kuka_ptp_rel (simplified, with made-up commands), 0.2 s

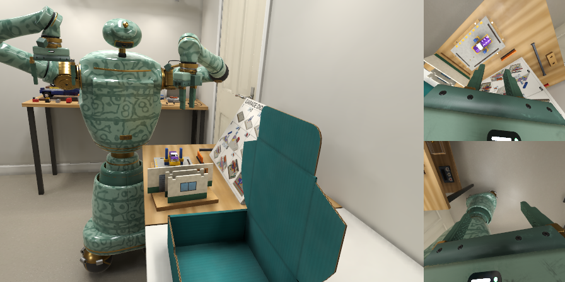R joints 152 65 -99 128 -99 132 -161, 340 -268 296, 0 0 -100, 0 -100 0, 110. L joints 115 32 -79 86 150 -137 -43, 554 175 241, 0 1 -100, -50 87 0, 42. Torso joints 222. Base. Camera 1501 -170 410, -86 42 -29, 42 91 6

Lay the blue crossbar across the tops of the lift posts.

L: PTP_REL {A1 3.36, A2 2.08, A3 -2.97, A4 -1.50, A5 2.19, A6 0.06, A7 4.96}
